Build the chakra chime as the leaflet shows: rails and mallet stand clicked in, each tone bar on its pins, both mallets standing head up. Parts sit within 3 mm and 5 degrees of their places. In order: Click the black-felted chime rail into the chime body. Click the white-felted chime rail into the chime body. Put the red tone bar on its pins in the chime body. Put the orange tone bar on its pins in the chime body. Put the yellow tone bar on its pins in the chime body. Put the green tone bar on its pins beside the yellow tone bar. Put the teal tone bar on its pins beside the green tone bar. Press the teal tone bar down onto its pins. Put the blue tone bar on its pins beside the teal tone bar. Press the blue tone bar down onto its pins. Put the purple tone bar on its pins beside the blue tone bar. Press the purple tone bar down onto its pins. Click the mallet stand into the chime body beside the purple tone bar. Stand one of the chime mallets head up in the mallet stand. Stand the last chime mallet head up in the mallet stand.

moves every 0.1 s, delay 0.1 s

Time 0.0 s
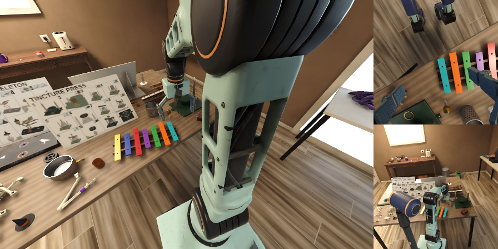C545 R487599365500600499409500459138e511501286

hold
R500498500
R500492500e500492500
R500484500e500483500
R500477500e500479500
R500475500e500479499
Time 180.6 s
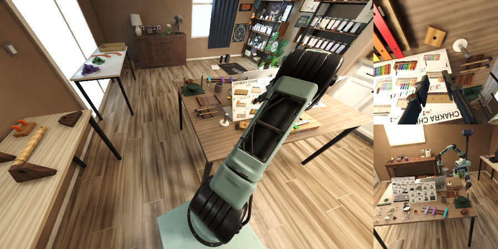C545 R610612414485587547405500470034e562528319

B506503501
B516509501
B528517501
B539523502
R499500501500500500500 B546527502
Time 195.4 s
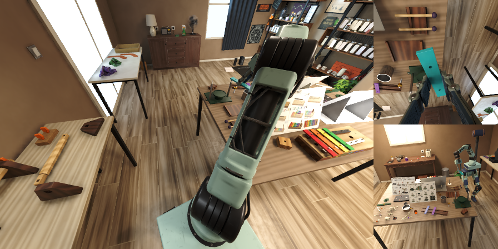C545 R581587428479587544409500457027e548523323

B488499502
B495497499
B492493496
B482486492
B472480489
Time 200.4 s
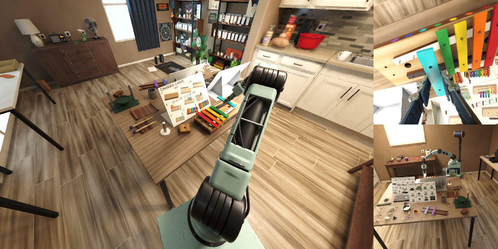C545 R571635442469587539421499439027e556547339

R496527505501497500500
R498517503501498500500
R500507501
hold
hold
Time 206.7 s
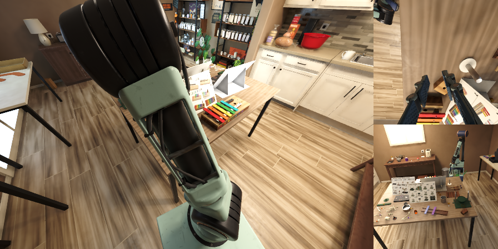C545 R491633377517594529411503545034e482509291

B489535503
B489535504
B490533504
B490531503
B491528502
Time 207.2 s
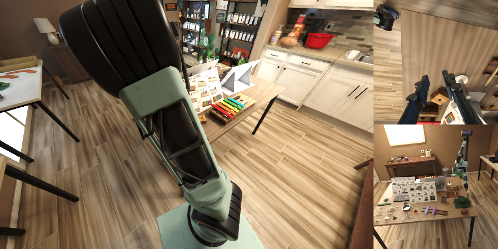C545 R491633377517594529411503545034e483509293

B493524502
B495519502
B496514502
B497508501
B499503500
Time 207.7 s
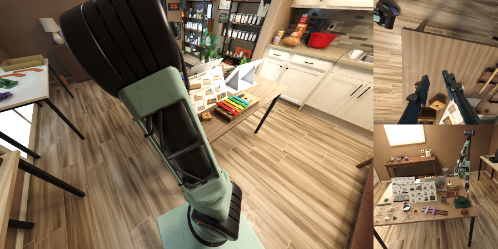C545 R491633377517594529411503545034e482509292

B502503499
B505507497
B509513496
B514518494
B517522492
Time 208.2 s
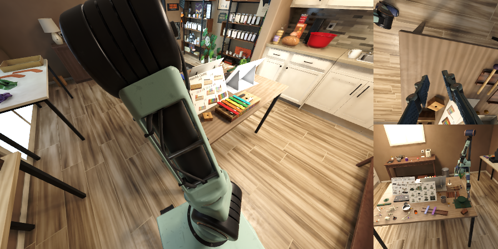C545 R491633377517594529411502545034e483509291

B520526491
B523530490
B525532489
B526534488
B527535488
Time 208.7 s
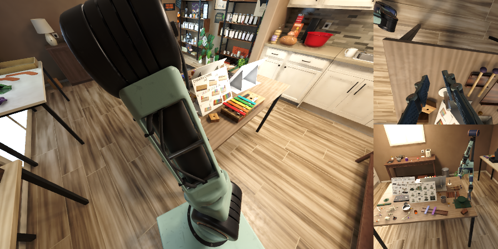C545 R491633377517594529411502545034e482509291

B528536487
B528535487
B527535488
B526533489
B524530489
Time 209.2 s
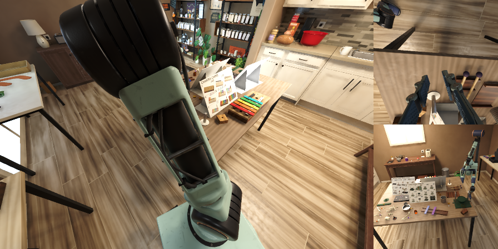C545 R491633377517594529411503545034e484509291

B522528490
B518525492
B515520493
B512515494
B508511496
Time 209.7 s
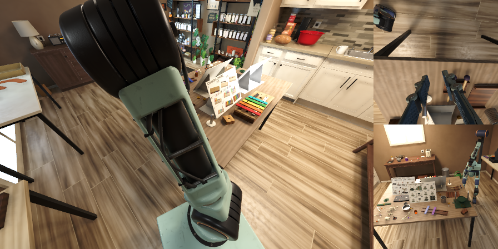C545 R491633377517594529411503545034e482509291

B504506498
B502502500
B504502500
B508504499
B513507498
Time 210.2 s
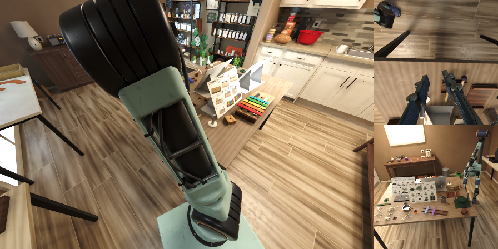C545 R491633377517594529411502545034e482509291

B517509498
B520511498
B524513497
B529516497
B532517496
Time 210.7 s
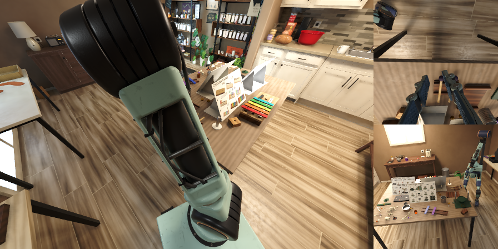C545 R491633377517594529411502545034e483509290

B536519496
B539521496
B542523495
B545524495
B548526495
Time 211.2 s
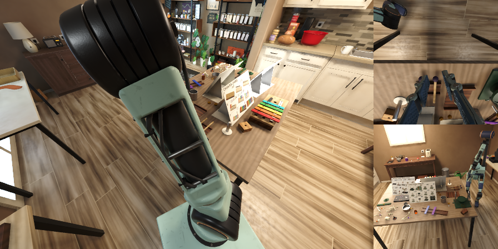C545 R491633377517594529411503545034e482509291

B551527494
B554529493
B557530493
B558531494
B559532494
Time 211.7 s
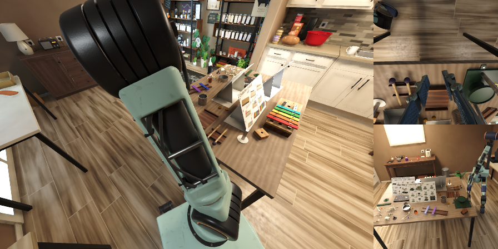C545 R491633377517594529411503545034e485509289

B561533493
B562533493
B563533493
B565534492
B565534492
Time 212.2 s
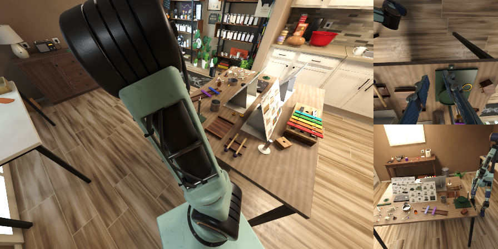C545 R491633377517594529411503545034e482509291

B565535493
B565535493
B564534493
B564534493
B563534493
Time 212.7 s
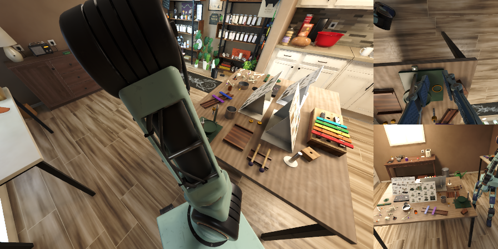C545 R491633377517594529411503545034e485509289

B562533493
B560532493
B560532493
B558531493
B556529493
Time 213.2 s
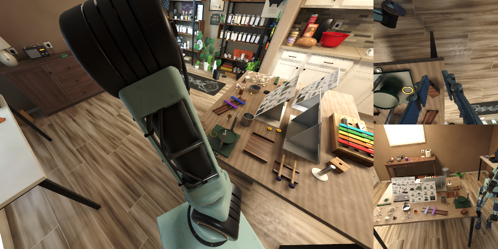C545 R491633377517594529411503545034e482509291

B553528494
B550527495
B548526495
B545524495
B541522495
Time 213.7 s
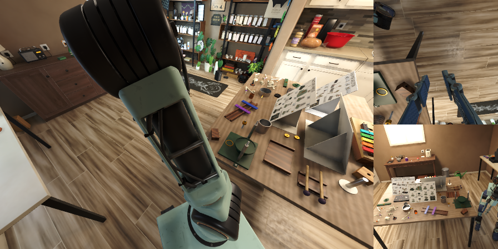C545 R491633377517594529411503545034e482509291

B538520495
B534519496
B531517497
B527515497
B524512497
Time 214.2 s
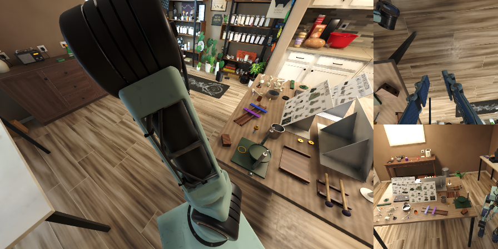C545 R491633377517594529411503545034e483509290

B519510498
B515508498
B511506499
B507504499
hold
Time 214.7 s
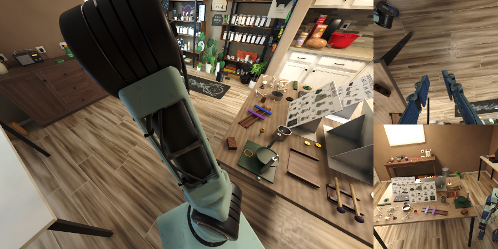C545 R491633377517594529411503545034e482509291

hold
hold
hold
hold
B501501498
B506504493
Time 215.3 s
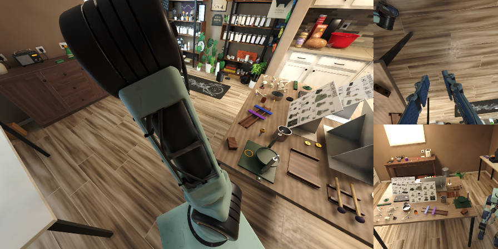C545 R491633377517594529411503545034e482509291

B514508485
B522512475
B529516466
B535519459
B541522453
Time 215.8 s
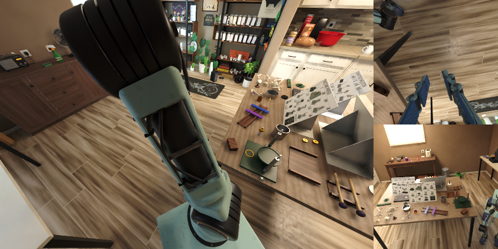C545 R491633377517594529411502545034e480508294

B547525447
B551528441
B555529436
B558530433
B561531430
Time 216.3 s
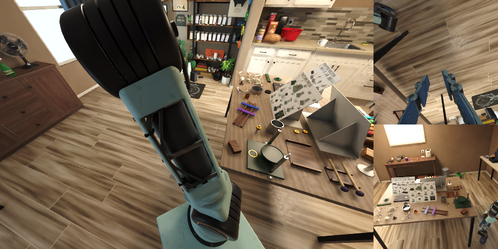C545 R491633377517594529411502545034e482508292

B562532429
B562531430
B560531432
B557530434
B555529437
